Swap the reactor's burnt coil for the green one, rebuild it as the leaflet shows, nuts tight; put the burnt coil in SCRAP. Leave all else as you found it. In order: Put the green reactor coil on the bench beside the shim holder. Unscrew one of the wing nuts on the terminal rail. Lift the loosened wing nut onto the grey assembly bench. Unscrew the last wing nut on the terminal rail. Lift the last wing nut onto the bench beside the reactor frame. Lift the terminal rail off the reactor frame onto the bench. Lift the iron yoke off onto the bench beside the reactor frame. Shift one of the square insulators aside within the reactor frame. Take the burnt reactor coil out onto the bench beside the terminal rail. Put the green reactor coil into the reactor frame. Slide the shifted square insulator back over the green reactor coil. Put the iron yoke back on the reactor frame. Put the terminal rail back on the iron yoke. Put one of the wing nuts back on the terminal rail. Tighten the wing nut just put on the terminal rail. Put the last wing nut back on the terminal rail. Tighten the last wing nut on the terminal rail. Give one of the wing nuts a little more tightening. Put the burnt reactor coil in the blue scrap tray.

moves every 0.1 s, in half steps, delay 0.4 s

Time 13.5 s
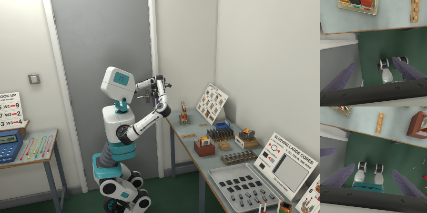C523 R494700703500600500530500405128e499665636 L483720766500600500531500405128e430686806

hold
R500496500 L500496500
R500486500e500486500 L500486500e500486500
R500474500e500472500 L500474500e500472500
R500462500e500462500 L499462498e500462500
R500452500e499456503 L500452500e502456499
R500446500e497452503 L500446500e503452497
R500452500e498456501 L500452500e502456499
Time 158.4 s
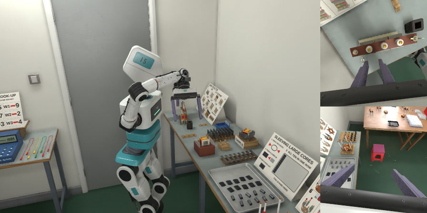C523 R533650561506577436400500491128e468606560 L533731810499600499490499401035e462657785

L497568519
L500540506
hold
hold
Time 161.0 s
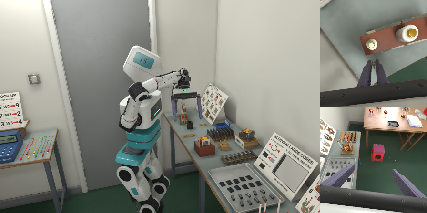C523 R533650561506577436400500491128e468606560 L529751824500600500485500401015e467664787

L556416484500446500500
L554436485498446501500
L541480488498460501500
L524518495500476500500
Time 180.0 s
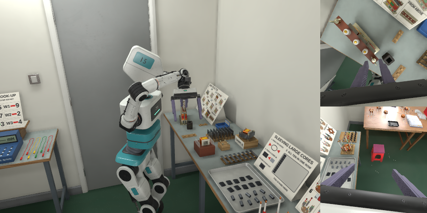C523 R533650561506577436400500491128e468606560 L545720774500600500583500444035e471644784

L500516500500496500500
L503532501500490500500
L503536501500492500500
L503530501500496500500
L502518499
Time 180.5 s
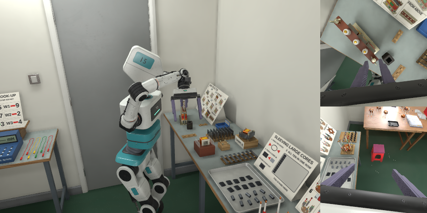C523 R533650561506577436400500491128e468606560 L545720774500600500583500444035e471644784

hold
hold
L500500500500500500465
hold
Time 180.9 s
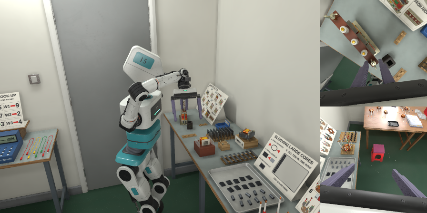C523 R533650561506577436400500491128e468606560 L546727774500600500585500448035e473644784

hold
hold
hold
hold
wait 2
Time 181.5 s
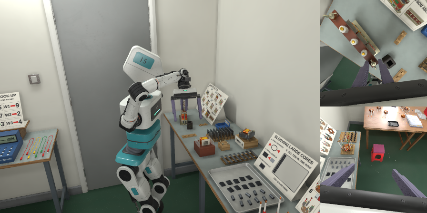C523 R533650561506577436400500491128e468606560 L546727774500600500585500448021e473644785

L500500500500530500500
L500500500500562500500
L500500500500574500500e498516505
L500500500500574500500
L500500500500576500500
L500500500500580500500
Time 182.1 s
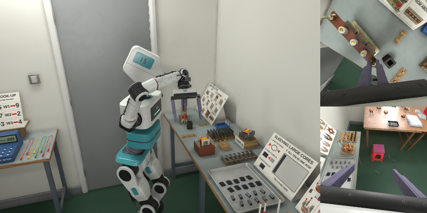C523 R533650561506577436400500491128e468606560 L546727774500600500581500441015e473645785

L500500500499582498500
L500500500499582498500
L500500500500580500500e500516504
L500500500500576500500
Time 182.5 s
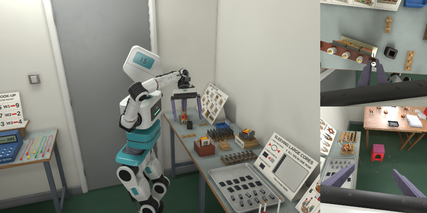C523 R533650561506577436400500491128e468606560 L546727774499600500537500407015e473647786

L500500500500548500500
L500500500500518500500
hold
hold
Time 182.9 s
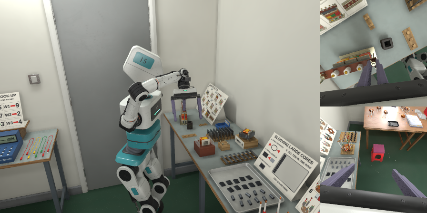C523 R533650561506577436400500491128e468606560 L546727774500600500479500402015e472650786

L500500500500536500500
L500500500500570500500
L500500500500582500500
L500500500500578500500
